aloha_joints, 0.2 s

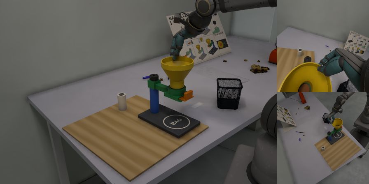R joints -53 -27 -75 110 -34 42 46, 432 -225 248, 22 28 -94, 64 -76 -8, 0, tips 12 33 103, 17 42 104, 2 42 104. Torso joints 451. Base. Camera 84 578 532, 47 -77 -43, -86 -51 -5
[-0.919, -0.471, -1.312, 1.924, -0.594, 0.728, 0.807, 0.00, 0.012, 0.033, 0.103, 0.017, 0.042, 0.104, 0.002, 0.042, 0.104, 0.451, 0.000, 0.000, 0.000]

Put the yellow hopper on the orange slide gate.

[-0.911, -0.462, -1.328, 1.970, -0.606, 0.668, 0.818, 0.00, 0.015, 0.053, 0.093, 0.016, 0.029, 0.098, 0.004, 0.035, 0.100, 0.451, 0.000, 0.000, 0.000]
